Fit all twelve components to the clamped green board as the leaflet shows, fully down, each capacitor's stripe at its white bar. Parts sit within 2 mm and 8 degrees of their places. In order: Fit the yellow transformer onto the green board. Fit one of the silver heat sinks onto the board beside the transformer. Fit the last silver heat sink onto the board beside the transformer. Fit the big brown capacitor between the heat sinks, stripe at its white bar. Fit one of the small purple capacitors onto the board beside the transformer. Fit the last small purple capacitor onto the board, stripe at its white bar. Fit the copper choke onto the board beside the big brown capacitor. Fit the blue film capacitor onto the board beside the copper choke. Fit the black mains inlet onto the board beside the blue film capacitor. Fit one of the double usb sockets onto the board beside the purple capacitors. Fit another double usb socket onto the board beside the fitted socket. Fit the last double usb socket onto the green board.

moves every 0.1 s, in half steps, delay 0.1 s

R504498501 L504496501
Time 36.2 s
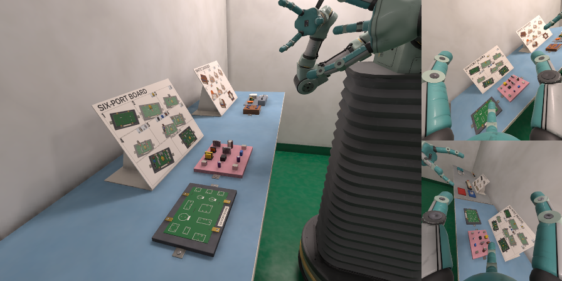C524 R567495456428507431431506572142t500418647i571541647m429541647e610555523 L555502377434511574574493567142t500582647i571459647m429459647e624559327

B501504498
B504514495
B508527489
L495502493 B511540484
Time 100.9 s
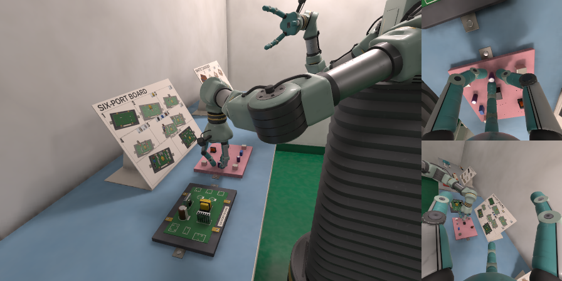C524 R562495495421507439439506579142t500418647i571541647m429541647e636555536 L500597416500600500400500508019t500517647i515491646m485492647e528534351

Lt500495500i496502500m506503499
Lt500495500i496503500m505503500
Lt500498499i498502499m503502499
Lt500495497i493504496m507504495
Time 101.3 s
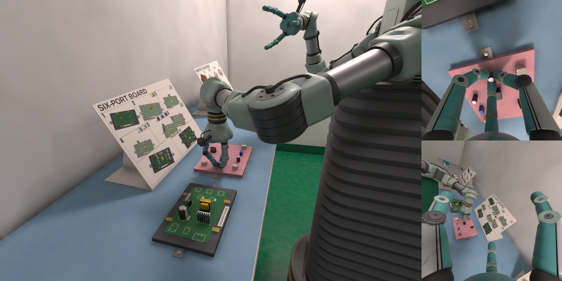C524 R562495495421507439439506579142t500418647i571541647m429541647e636555536 L500597416500600500400500508009t500512647i512493647m489494648e528534351

Li493504495m508504494
Lt500495497
Lm506504496
hold
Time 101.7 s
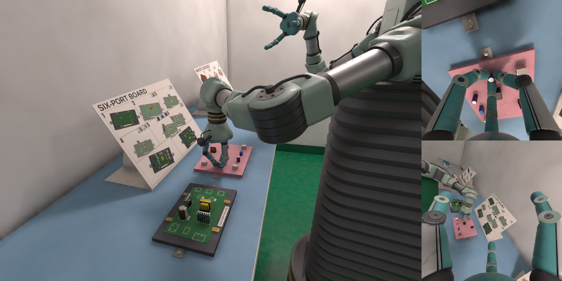C524 R562495495421507439439506579142t500418647i571541647m429541647e636555536 L500597416500600500400500508008t500512647i511494646m490494646e528534351

hold
L502488498
L502476498
L502456498
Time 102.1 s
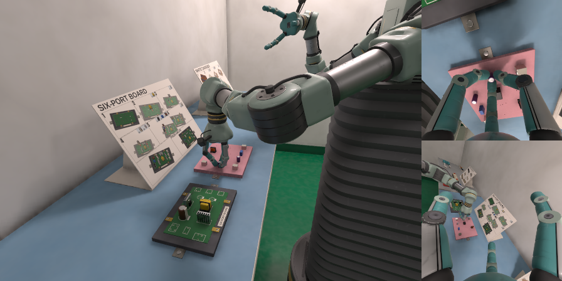C524 R562495495421507439439506579142t500418647i571541647m429541647e636555536 L500597416500600500400500508008t500512646i511494646m490495646e528533351

L501440496
L499440484
L495448462
L491464427
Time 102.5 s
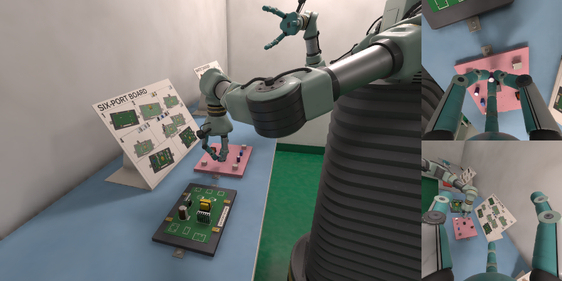C524 R562495495421507439439506579142t500418647i571541647m429541647e636555536 L500589415500600500400500508008t500512646i511494646m490495646e527529350

L483474394
L479484371
L478492359
L478500357
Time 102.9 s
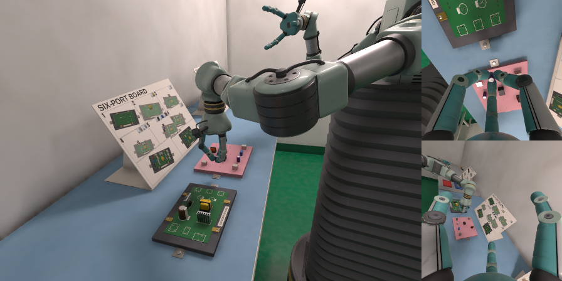C524 R562495495421507439439506579142t500418647i571541647m429541647e636555536 L498585403500600500400500508008t500512646i511494646m490495646e529525338

L480506359
L483514382498500500500
L488522410i494503497m507503497
L493528445
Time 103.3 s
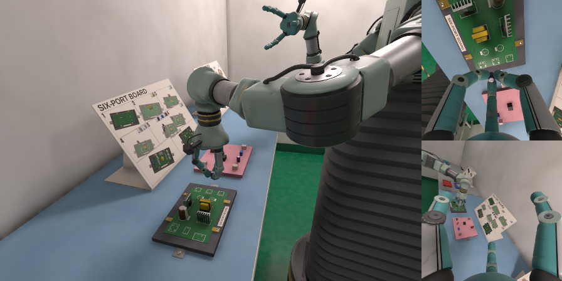C524 R562495495421507439439506579142t500418647i571541647m429541647e636555536 L494586381500600500400500508008t500512646i511494646m490495646e535522323

L498532471
L500524490
Lt500497498i496502498m504502498
hold
